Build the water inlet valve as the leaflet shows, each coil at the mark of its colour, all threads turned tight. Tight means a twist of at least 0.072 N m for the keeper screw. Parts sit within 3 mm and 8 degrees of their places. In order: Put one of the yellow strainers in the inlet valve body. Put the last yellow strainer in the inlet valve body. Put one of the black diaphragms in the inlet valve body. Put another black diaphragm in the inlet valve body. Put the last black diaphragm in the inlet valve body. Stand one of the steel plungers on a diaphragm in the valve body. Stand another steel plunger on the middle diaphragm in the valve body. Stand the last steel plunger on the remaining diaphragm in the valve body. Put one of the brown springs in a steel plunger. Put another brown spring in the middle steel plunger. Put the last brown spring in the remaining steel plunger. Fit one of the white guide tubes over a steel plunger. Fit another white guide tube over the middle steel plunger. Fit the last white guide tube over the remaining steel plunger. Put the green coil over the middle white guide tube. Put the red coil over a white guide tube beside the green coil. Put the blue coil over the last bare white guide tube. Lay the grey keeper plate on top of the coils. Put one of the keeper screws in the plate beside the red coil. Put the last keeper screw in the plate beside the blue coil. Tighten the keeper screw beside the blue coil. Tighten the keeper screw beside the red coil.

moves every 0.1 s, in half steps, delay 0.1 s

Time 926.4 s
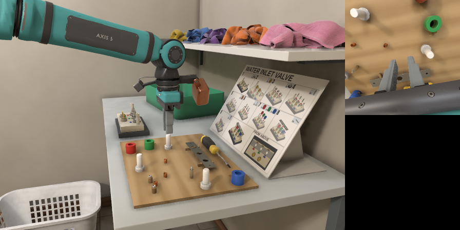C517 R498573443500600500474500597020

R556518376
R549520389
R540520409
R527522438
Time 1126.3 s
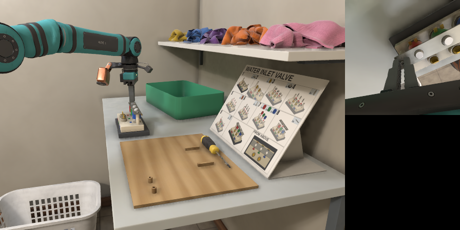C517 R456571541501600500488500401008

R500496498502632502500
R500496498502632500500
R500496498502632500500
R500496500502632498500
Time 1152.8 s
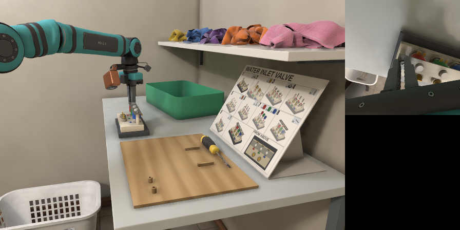C517 R456572541500600500565500424008

R497496496500634502500
R497496496500634500500
R498496498500634500500
R498496498500632502500
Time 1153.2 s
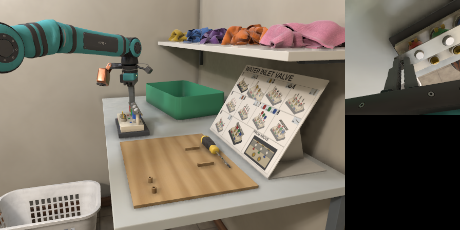C517 R456572541501600500488500401007

R498496498502632502500
R500496498502632500500
R500496498502632500500
R500496498502632500500
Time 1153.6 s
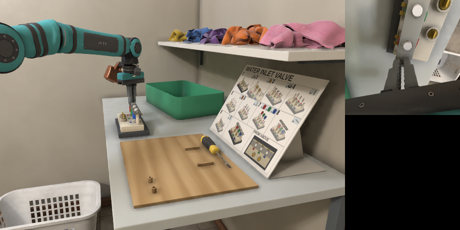C517 R456572541500600500419500442007

R498496498502634500500
R498496498502634500500
R500496498500634500500
R500496498500632500500
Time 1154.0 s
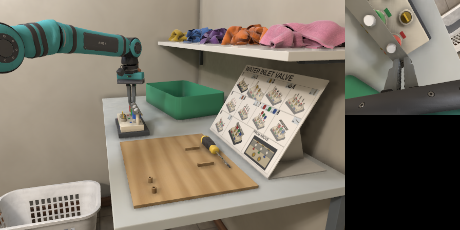C517 R455572541500600500402500522007

R500496498500632500500
R500496498502632498500
R500496498500632498500
R500496498500632500500
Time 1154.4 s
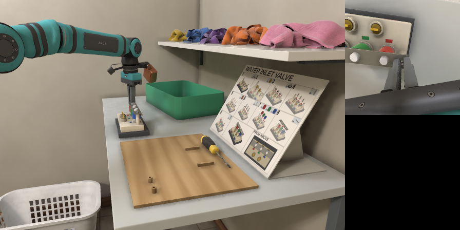C517 R455572541500600500450500587007

R500496498500634500500
R500496498500634500500
R500496498500634500500
R500496498500632500500
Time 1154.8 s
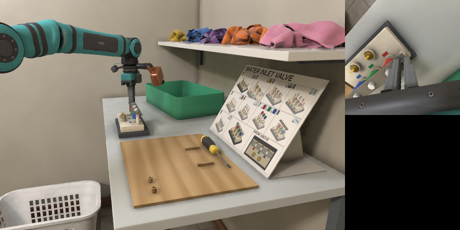C517 R455572541500600501531500595007

R500496498500632500500
R500496498500632500500
R500496498500632500500
R499496496500632502500
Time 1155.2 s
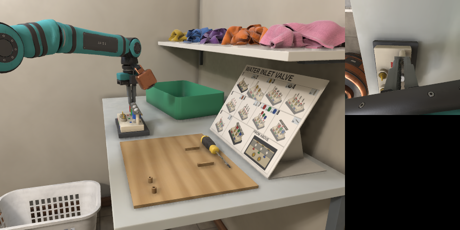C517 R455572541501600501591499541007

R499496496500626502500
R499496496500588502500
hold
hold
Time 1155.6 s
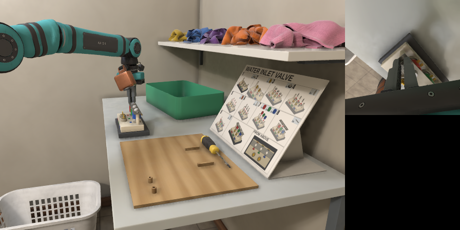C517 R455572541501600501597500474007

hold
hold
R500496498500454500510
R500496498500408500507
R500496498500376500500
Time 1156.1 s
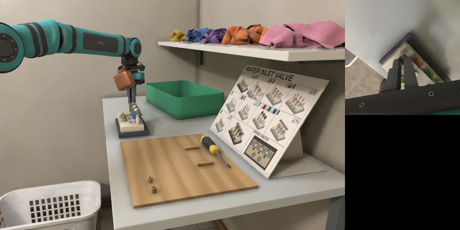C517 R455572541500600501598500478015

R499498496500370500500
R497498496500370498500
R497498496500368498500
R498496498500368498500
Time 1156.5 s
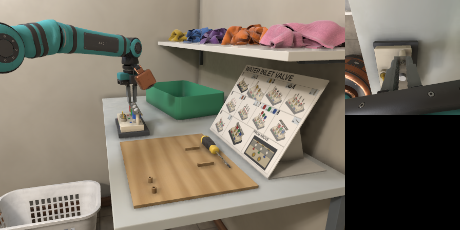C517 R456572541500600500584500554014

R500496498500368500500
R500496498502370500500
R500498498502370500500
R500498498502370500500
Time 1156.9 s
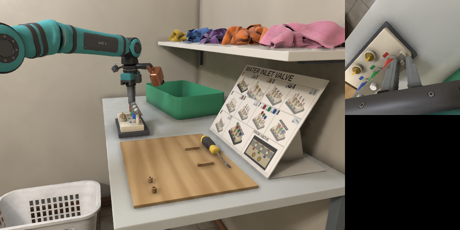C517 R455572541500600500517500599014

R500496498500368500500
R500496498500368500500
R499496496500376500500
R499498496502416500500
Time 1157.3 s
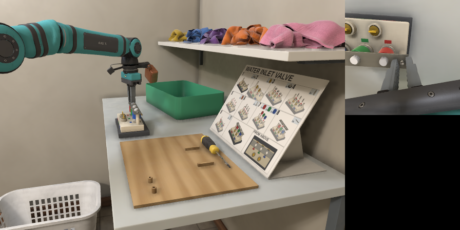C517 R455572541500600500439500579014

R499498496502460500500
hold
R500496498
hold
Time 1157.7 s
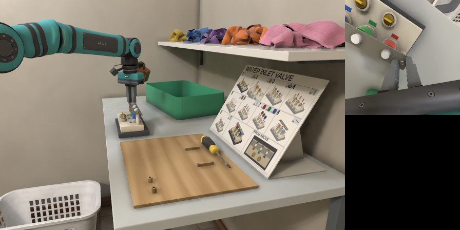C517 R455572541500600500414500551014

R500496498500508500486
R500496498500546500500
R500496498500588500500
R500496498500620500500
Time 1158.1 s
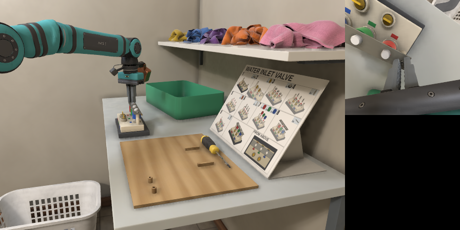C517 R455572541500600500419500558007

R500496498500624500500
R500496498500600500500
R500496498500572500500
R500496498500468500500
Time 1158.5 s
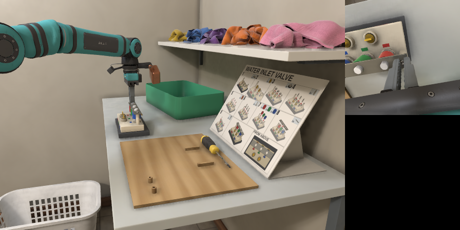C517 R456572541500600500477500597007

hold
hold
hold
hold
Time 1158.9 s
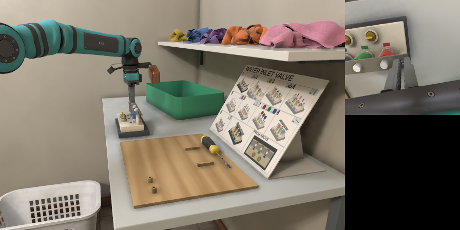C517 R456572541500600499464500593007

R500496498502542500500
R500496498502586500500
R500496498500616500500
R498496498500622500500
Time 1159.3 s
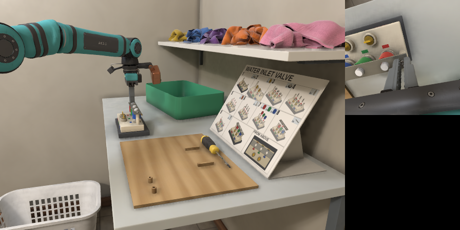C517 R456572541500600500485500599007

R498496498500622500500
R498496498500622500500
R500496498500622500500
R500496498500616500500
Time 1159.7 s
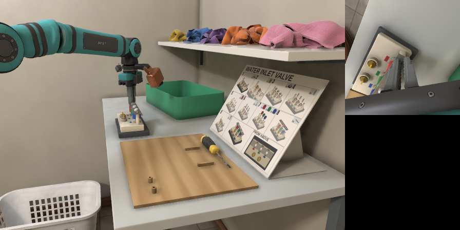C517 R455572541500600501558499582007

R500496498500580500500
hold
R499496496500510502500
hold
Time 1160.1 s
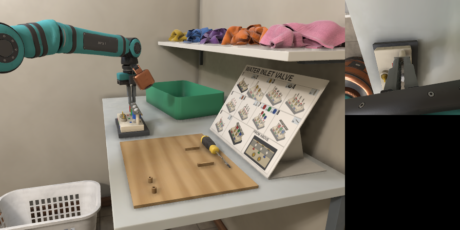C517 R455572541500600500591500540007

hold
R499496496500518500500
R499496496498532500500
R499496496498530500500
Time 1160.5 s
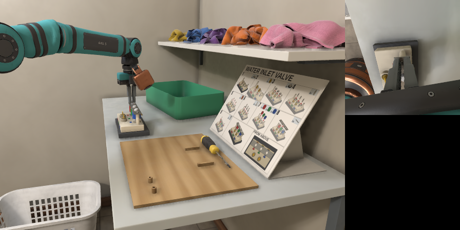C517 R455572541500600501593500537007

hold
hold
hold
R500496498500522500500
